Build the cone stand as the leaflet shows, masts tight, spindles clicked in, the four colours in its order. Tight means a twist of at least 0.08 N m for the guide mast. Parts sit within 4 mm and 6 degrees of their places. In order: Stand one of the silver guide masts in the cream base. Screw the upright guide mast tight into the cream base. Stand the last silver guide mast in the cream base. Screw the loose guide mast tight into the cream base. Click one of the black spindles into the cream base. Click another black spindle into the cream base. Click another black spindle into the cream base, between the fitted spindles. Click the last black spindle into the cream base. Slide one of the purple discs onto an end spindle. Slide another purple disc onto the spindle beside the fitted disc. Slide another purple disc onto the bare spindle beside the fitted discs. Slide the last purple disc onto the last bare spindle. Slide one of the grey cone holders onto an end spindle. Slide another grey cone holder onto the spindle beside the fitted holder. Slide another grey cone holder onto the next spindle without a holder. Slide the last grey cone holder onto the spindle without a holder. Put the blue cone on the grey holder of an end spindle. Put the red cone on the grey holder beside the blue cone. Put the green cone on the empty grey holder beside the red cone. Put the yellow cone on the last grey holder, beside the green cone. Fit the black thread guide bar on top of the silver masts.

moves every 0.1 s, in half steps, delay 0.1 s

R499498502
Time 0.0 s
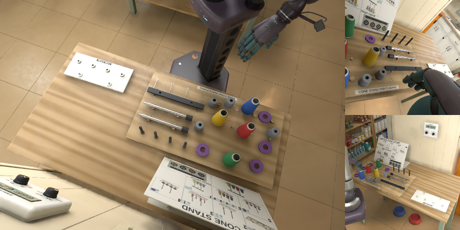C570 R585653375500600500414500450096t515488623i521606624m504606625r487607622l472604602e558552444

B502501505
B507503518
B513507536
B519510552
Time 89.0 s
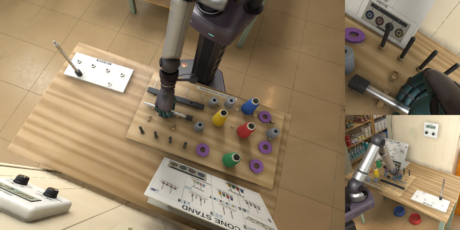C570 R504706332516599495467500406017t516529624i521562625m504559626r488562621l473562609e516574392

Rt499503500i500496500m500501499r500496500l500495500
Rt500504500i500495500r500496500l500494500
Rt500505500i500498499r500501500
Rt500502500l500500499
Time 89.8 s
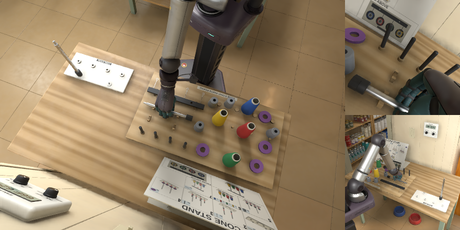C570 R504706332516599495467500405011t515534624i521558626m504559625r488559622l473557609e516574392

R495456504503502504500t501514495i500489496m501496499r500498499
R489430508508504511500l500499500
R472418515515508519500t501515495l499499500
R450416526523512526500
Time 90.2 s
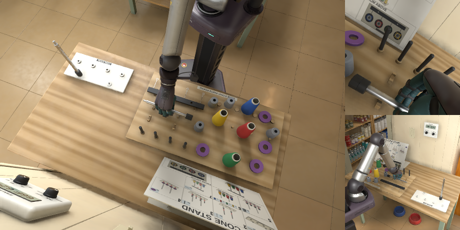C570 R503699332513599497466501406009t515534624i522558626m504558625r488558621l473556609e519568399

R433426532528514533500
R424438537531516535500
R424452537532516537500
R427462536532516537500
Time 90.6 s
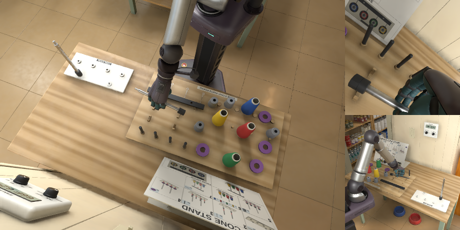C570 R492688338497599511458509409009t515534624i522558626m505558625r488558621l472556609e526561405

R428470534532514537500e548500478
R429474532534516538500e542506472
R429478532533516540500e535514464
R430480533533516540500l501498500e533520459
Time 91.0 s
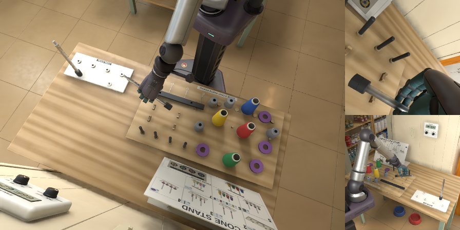C570 R480683343479593529448515416009t515534624i522558626m505558625r488558621l472556609e533562401

R431482532533514540500
R433484532534514538500
R431486532534516538500
R430486533531516539500
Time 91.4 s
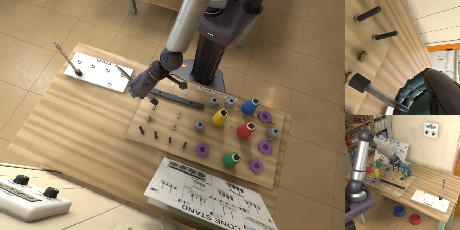C570 R468680349463580548438518423009t516534624i522558626m505558625r488558621l473555609e537566394

R429486535531516539500
R428488534531514539500
R425488535534516538500
R422490536534516538500
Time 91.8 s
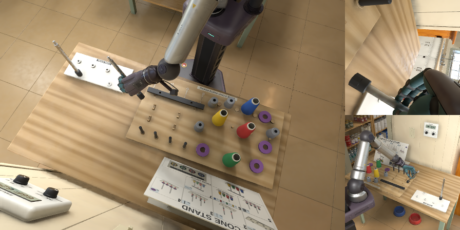C570 R457677355453561564428516432009t516534624i522558626m505558625r488558621l473555609e538574384

R418490540534516538500
R410492545532514537500
R408496546530514536500
R405502547528512533500
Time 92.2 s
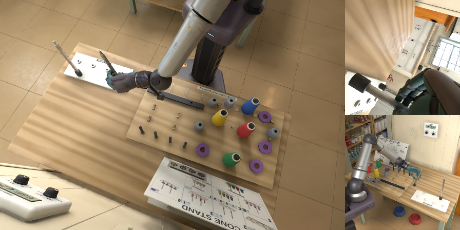C570 R443675361449538577420512441009t516534624i522558626m505558625r488558621l473555609e537585375

R419512541522510527500
R441520530517506520500
R466522521510504512500
hold
